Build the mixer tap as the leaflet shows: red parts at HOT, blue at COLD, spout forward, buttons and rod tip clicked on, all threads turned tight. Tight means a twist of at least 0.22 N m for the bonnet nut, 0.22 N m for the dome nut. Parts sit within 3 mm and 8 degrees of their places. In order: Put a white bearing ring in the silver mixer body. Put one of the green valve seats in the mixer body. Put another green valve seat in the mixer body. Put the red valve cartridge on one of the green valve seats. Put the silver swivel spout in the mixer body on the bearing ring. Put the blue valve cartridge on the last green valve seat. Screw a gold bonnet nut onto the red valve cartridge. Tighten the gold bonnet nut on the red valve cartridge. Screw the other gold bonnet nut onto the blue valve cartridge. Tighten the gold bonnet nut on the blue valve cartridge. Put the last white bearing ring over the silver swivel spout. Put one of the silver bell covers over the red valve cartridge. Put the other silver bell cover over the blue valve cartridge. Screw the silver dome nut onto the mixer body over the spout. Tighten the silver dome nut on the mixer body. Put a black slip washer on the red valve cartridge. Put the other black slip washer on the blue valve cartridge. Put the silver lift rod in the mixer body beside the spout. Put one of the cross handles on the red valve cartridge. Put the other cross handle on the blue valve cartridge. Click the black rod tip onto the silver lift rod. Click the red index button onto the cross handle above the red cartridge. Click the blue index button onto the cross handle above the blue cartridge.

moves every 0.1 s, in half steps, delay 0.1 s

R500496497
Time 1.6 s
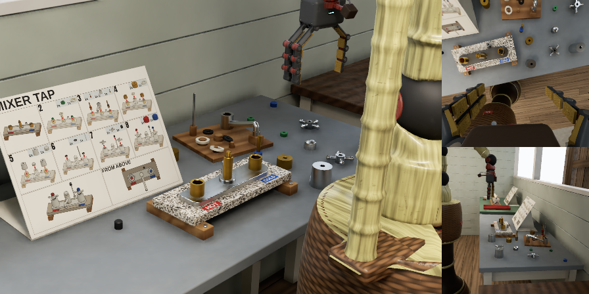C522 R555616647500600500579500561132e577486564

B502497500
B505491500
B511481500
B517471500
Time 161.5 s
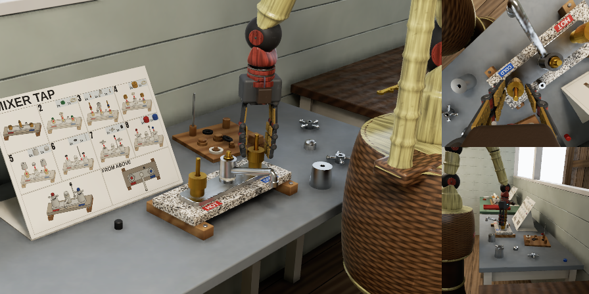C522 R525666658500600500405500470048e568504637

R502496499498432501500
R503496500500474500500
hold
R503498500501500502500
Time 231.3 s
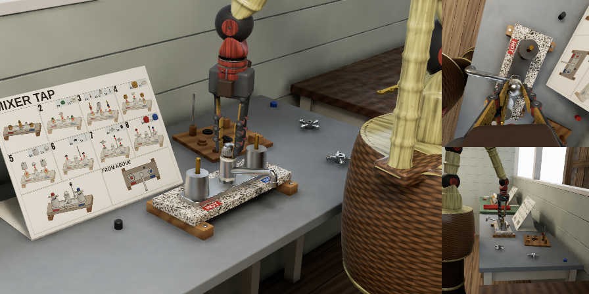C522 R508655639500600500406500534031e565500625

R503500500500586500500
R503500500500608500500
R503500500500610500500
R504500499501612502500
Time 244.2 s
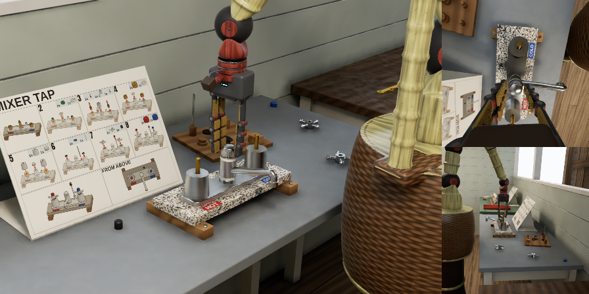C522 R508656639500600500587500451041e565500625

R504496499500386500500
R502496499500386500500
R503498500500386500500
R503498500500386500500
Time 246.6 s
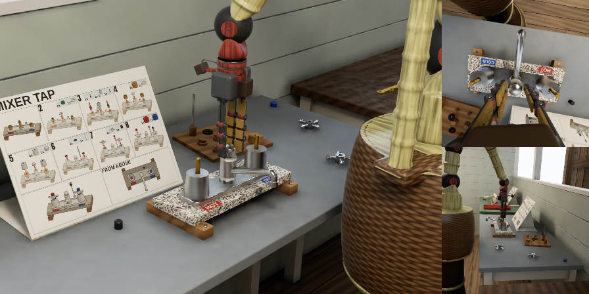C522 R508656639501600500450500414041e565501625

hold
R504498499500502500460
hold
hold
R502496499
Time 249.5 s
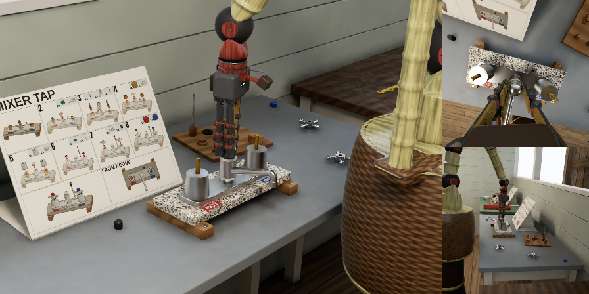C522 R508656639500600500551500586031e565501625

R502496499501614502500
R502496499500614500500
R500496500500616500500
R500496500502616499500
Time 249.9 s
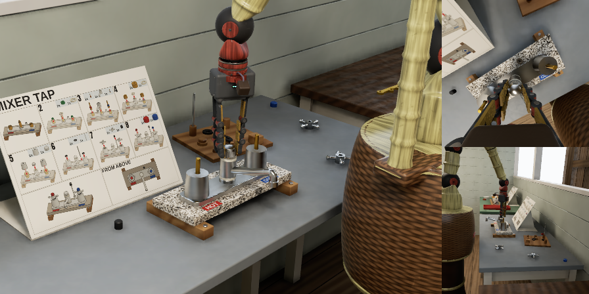C522 R508656639500600500597500522031e565501625

R500496500503616500500
R500496500503616500500
R500496500501616502500
R500496500501614502500
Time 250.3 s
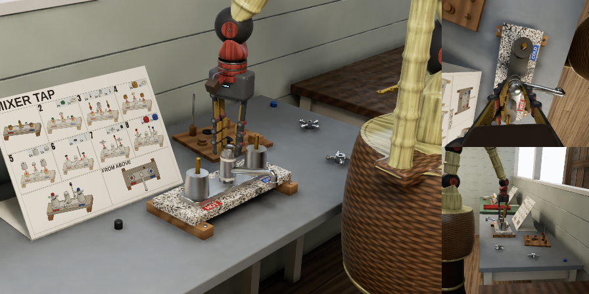C522 R508657639501600500583499444031e565501625

R502496499501614502500
R503496500501608502500
R503496500501570502500
R503496500501528502500
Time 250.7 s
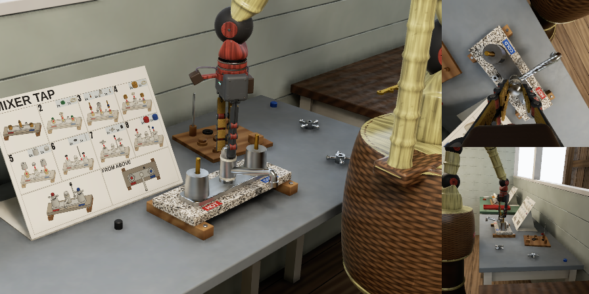C522 R508657639500600499517499402031e565501626

hold
hold
R503496500502500499510
hold
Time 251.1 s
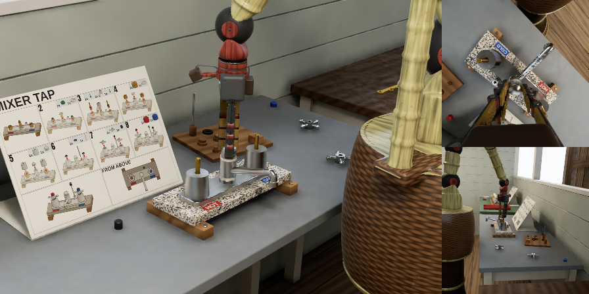C522 R508657639500600499505499400031e565501626

hold
hold
hold
hold
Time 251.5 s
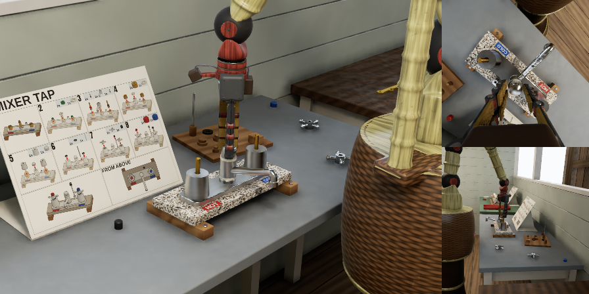C522 R508656639501600500505500400041e565501625

hold
hold
R502496499498454501500
R502496499498408501500
R503496500500388500500
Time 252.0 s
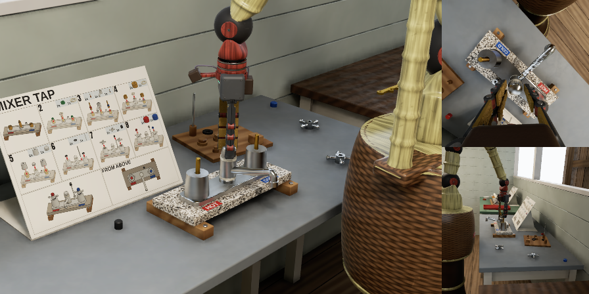C522 R508657639501600500516500401041e565501625

R503498500500386500500
R503498500498386501500
R503496500498386501500
R504496499500386500500
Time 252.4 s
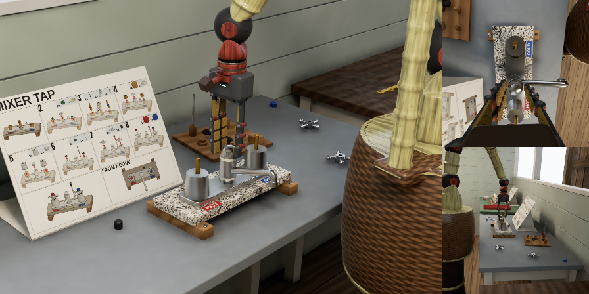C522 R508657639500600500583500444041e565501625

R504496499500386500500
R503498500500386500500
R503496500500386500500
R503496500500386500500
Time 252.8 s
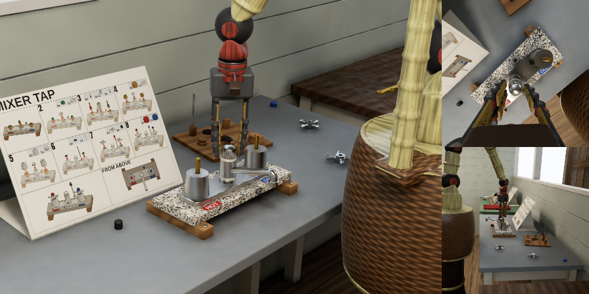C522 R508656639500600500598500521041e565501625

R503496500499388498500
R503498500499388498500
R503498500498386501500
R503496500498386501500
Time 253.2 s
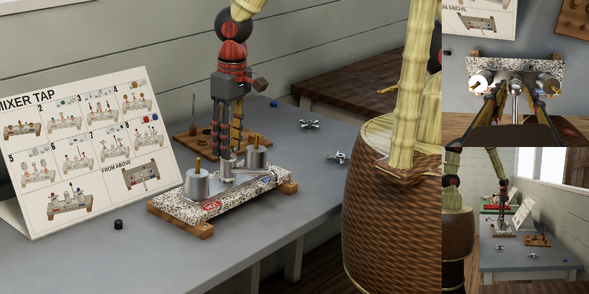C522 R508657639501600500552499585041e565501625

R503496500500386500500
R502496499500386500500
R502498499500386500500
R503496500498386501500
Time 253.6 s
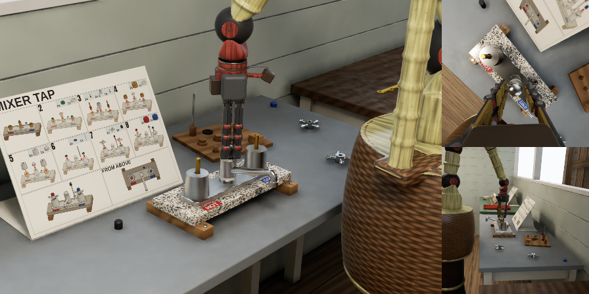C522 R508657639500600500473500596041e565501625

R503496500498386501500
R503496500500386500500
R503496500500386500500
R503498497500386500500
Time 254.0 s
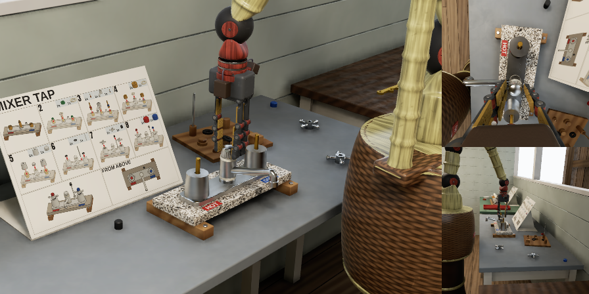C522 R508656639500600500411500546041e565501625

R502496499498388501500
R504496499498386501500
R503496500500386500500
R503498500500386500500
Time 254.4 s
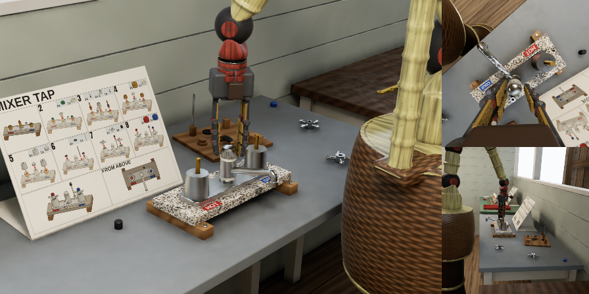C522 R508656639500600500405500468041e565501626

R502498499500394500500
R503496500498432501500
hold
R503496500500496500500
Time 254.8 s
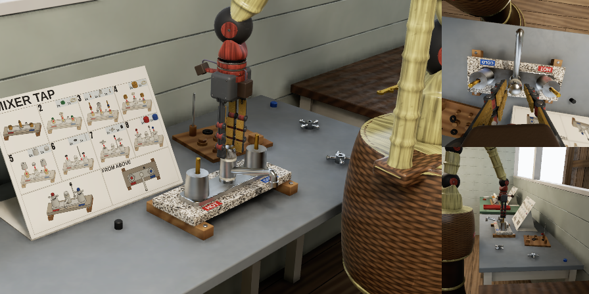C522 R508657639500600500448500414041e565501625

hold
hold
R503496500500500500460
hold
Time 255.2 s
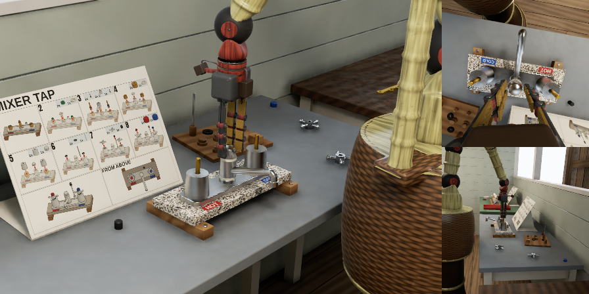C522 R508657639500600500450500413041e565501625

hold
hold
hold
hold
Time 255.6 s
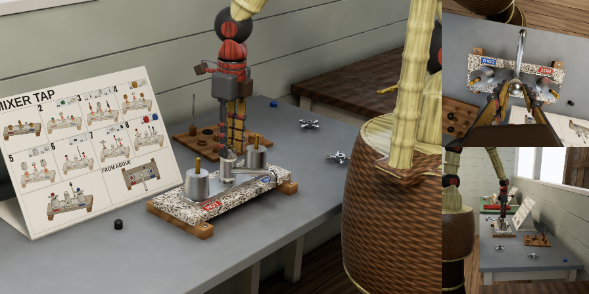C522 R508656639500600500450500413032e565501625

hold
hold
hold
hold
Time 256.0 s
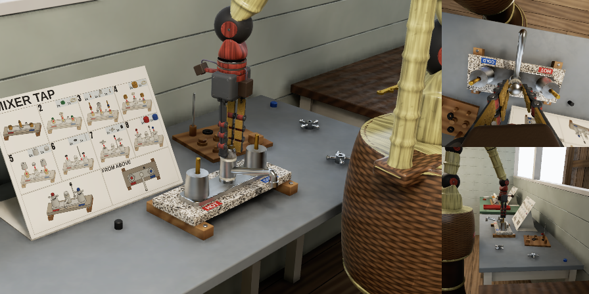C522 R508656639500600500450500413032e565501625

R504498499500546500500
R504498499501592502500
R504498499501614502500
R503498497500614500500
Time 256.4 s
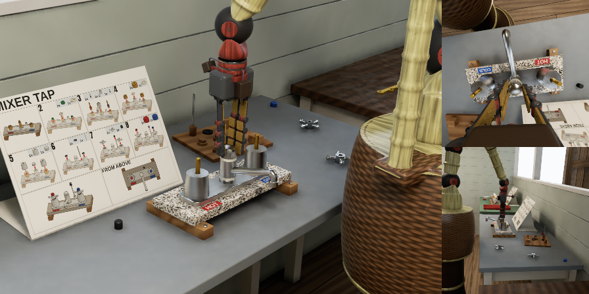C522 R508656639500600500419500441031e565501625

R503498497500614500500
R503498497500614500500
R503498497500614500500
R503498497500614500500
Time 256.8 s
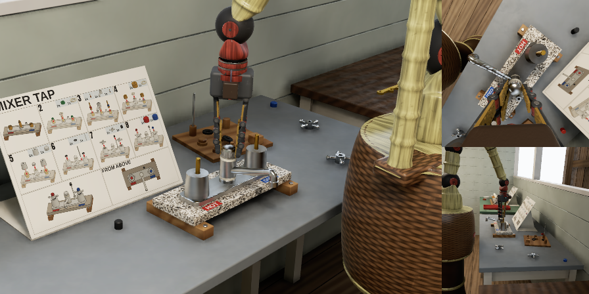C522 R508656640500600500402500518031e565501625

R503498497500614500500
R502498496500614500500
R500498497500614500500
R500498497500614500500
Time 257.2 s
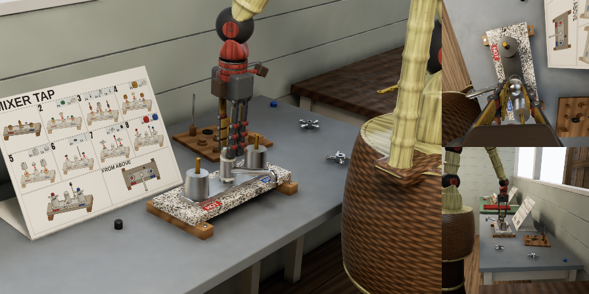C522 R508657640500600500446500584031e565501625

R500498497500614500500
R500498497500614500500
R500498497501614502500
R500498497501614502500
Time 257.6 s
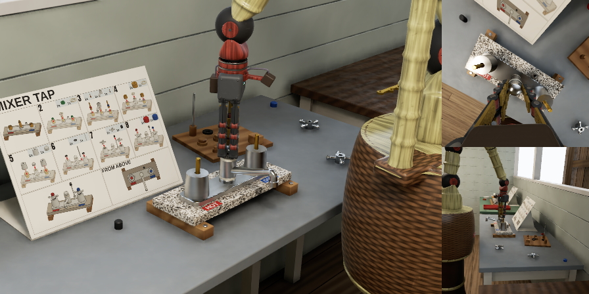C522 R509657639500600500524500597031e565501625

R499498498503614500500
R499498498502614499500
R499498498500614500500
R500498500501614502500
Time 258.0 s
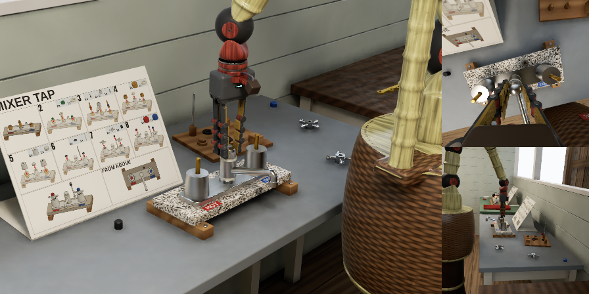C522 R509657639501600500587499549031e565501625

R500498500501614502500
R500498500501614502500
R500498500500614500500
R500498500500614500500
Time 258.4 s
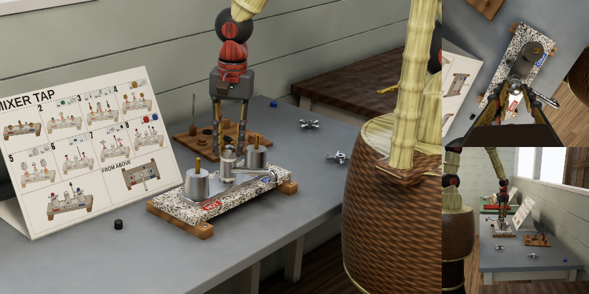C522 R508657639501600500596499471031e565501625

R500498500501614502500
R500498500501614502500
R501498502503614500500
R503498500503608500500
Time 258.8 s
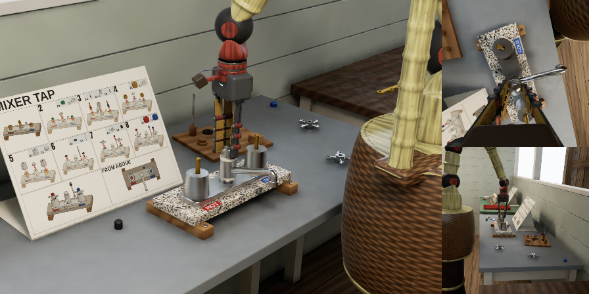C522 R508657639500600499544499410031e565501626

R503498500503570500500
hold
hold
hold
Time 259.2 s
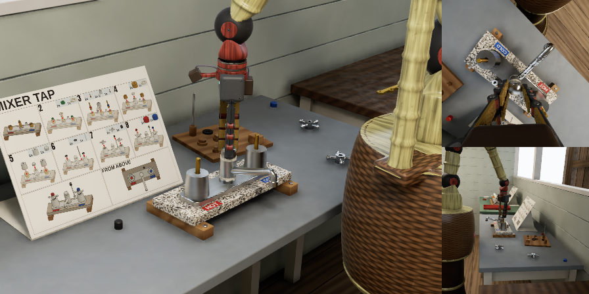C522 R508657639500600499505499400031e565501626

R503498500501500502510
R503498500501500502509
hold
hold
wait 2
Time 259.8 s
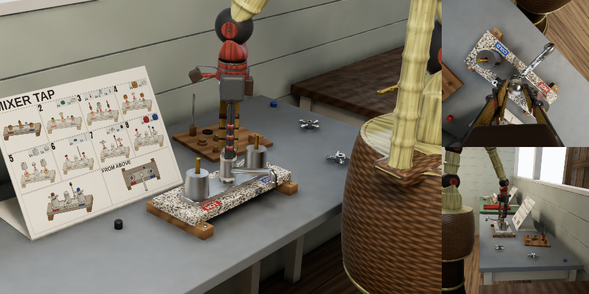C522 R508657639500600499505499400040e565501626

hold
hold
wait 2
R503496500500456500500
R503496500500410500500
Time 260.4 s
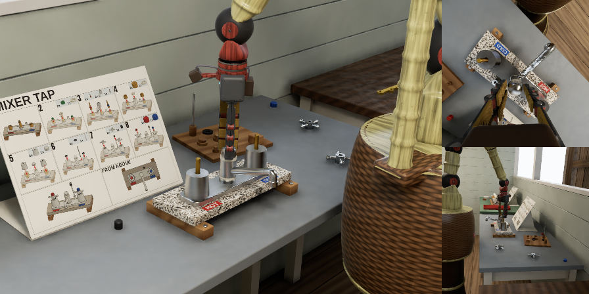C522 R508657639500600500505500400041e565501626

R502496499500388500500
R502496499500386500500
R503496500500386500500
R503496500500386500500
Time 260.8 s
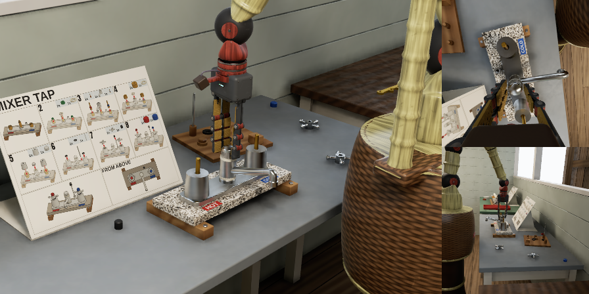C522 R508657639500600500569500427041e565501625

R504498499499386498500
R503498500499386498500
R503498500498386501500
R503496500498386501500
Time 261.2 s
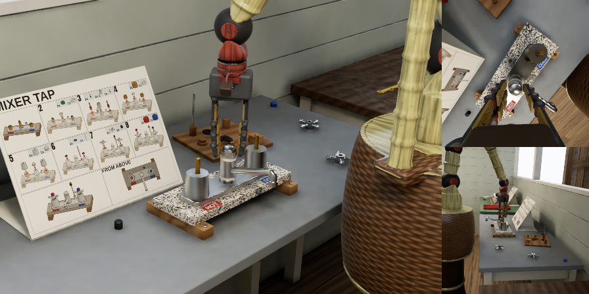C522 R508657639501600500600499500041e565501625

R504496499500386500500
R503496500500386500500
R503496500500386500500
R503496500500388500500
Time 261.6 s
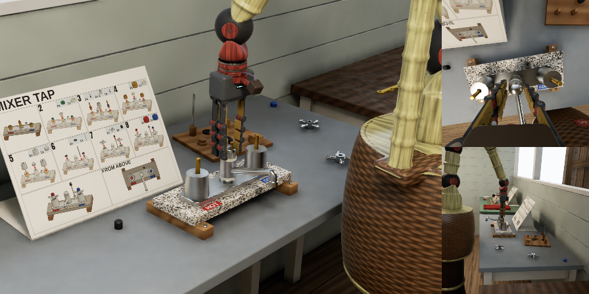C522 R508657639500600500568500573041e565501625

R503496500500388500500
R503498500500386500500
R503498500499386498500
R503498500499386498500
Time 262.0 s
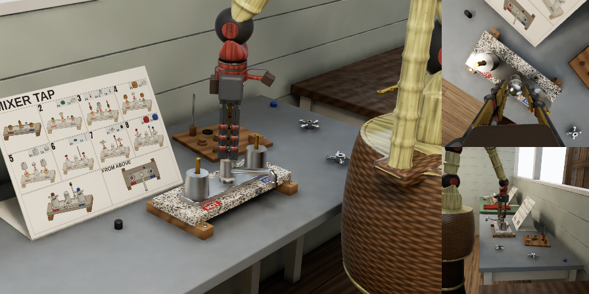C522 R508657639500600501494499600041e565501625

R502496499498386501500
R502496499498386501500
R503496500498386501500
R503496500500386500500
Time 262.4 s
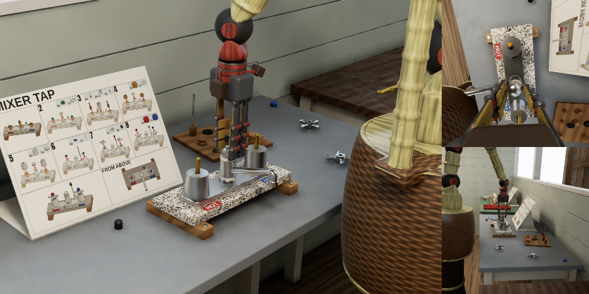C522 R508657639500600500423500564041e565501625

R503496500500388500500
R502496499500388500500
R502496499498386501500
R504496499498386501500
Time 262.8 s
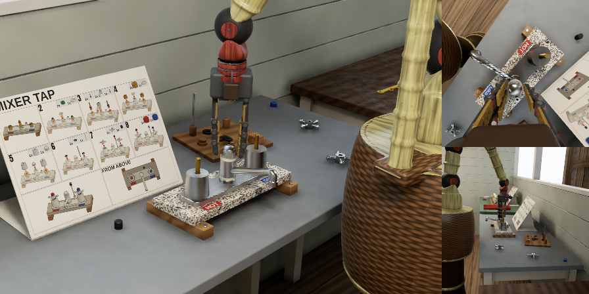C522 R508657639500600500401500489041e565501625

R504496499498386501500
R503498500500394500500
R503498500500432500500
R503498500500472500500
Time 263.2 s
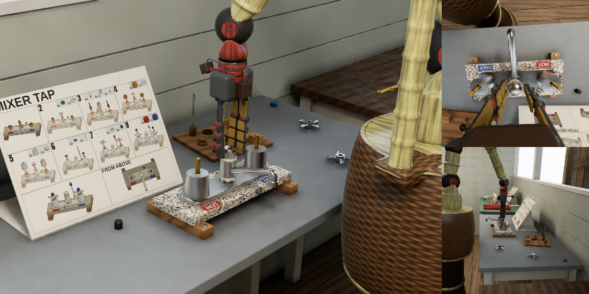C522 R508657639500600500439500421041e565501626

hold
hold
R503496500500502500460
hold
hold
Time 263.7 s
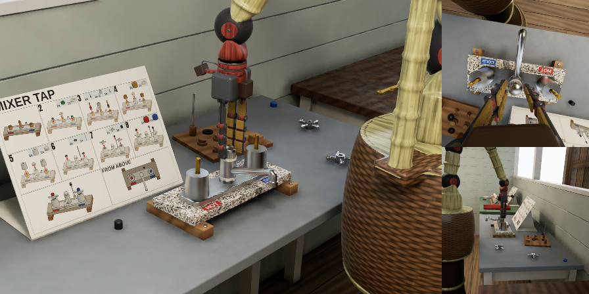C522 R508657639501600500449500414041e565501626

hold
hold
hold
R503496497
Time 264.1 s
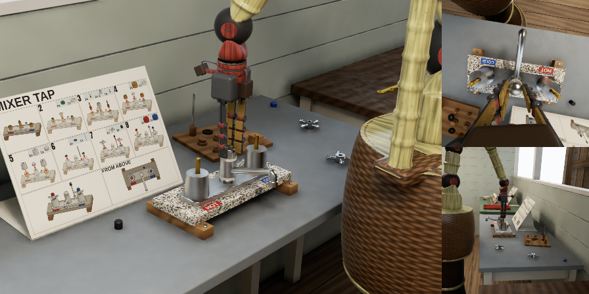C522 R508657639501600500449500414033e565501626

hold
hold
hold
R503496497500546500500
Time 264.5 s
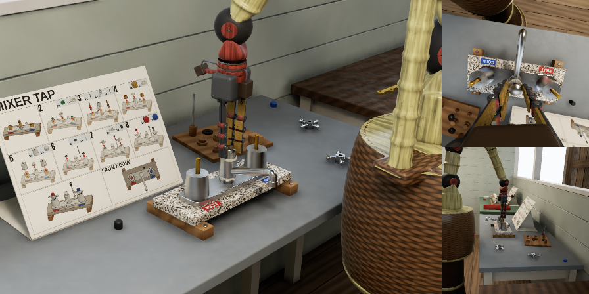C522 R508657639501600500449500414032e565501625

R503496497501592502500
R503496497501614502500
R503496497500616500500
R502496499498618501500
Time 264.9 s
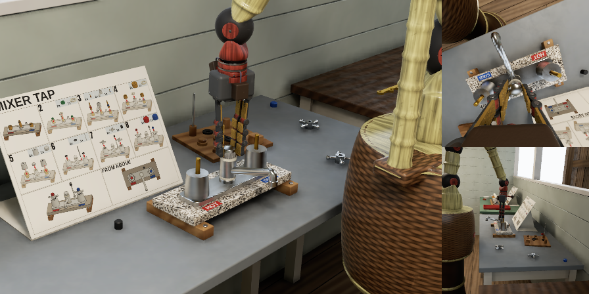C522 R508657639500600501409500459032e565501625

R502496499500618500500
R502496499500618500500
R502496499500616500500
R500496497501616502500
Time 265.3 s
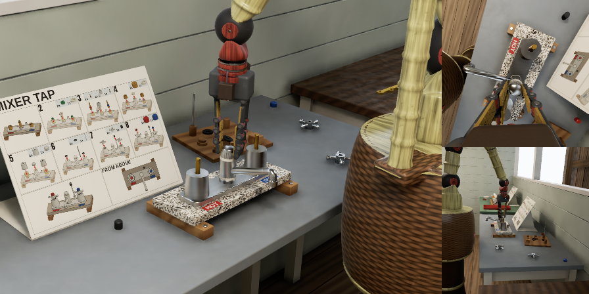C522 R508657639500600500408500540032e565501625

R500496497501618502500
R500496497501618502500
R502496499500618503500
R502496499500616503500
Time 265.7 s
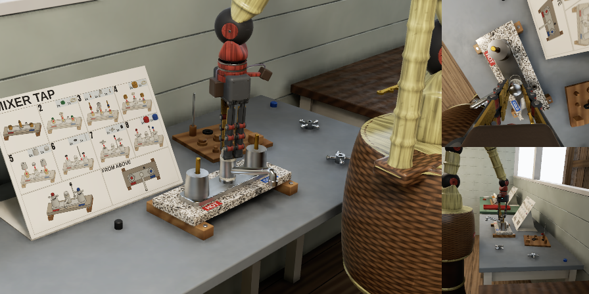C522 R508657639501600501467500595032e565501625

R502496499500616500500
R502496499500616500500
R502496499501618502500
R502496499501618502500
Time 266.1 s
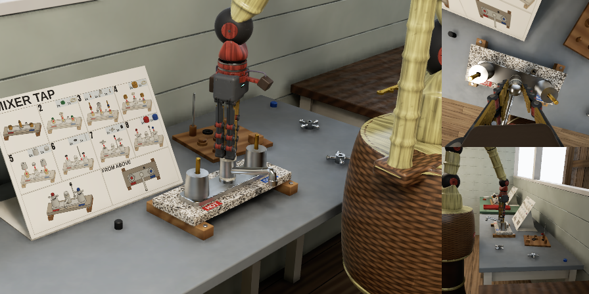C522 R508657639500600500547500588032e565501625

R502496499500616500500
R502496499500616500500
R502496499500618500500
R502496499500620500500
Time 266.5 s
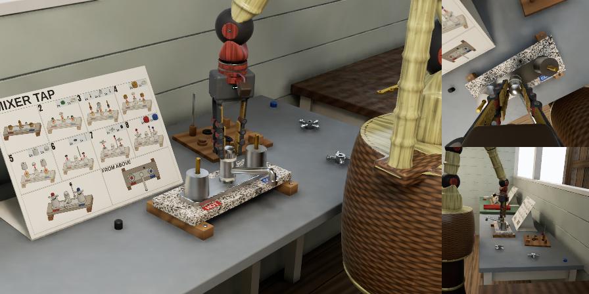C522 R508657639500600500597500526032e565501625

R500496497500612500500
R501496502501574502500
hold
hold
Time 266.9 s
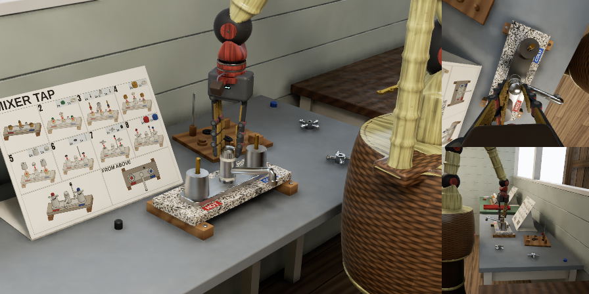C522 R508657639501600500594499465032e564501625

R503496503500506500500
hold
hold
R503496503500504500511
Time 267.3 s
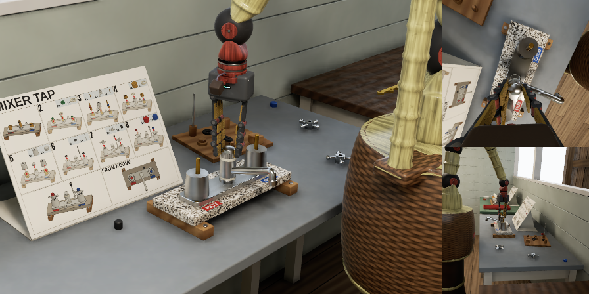C522 R508657639500600500593500464031e565501626

hold
hold
hold
R503498497
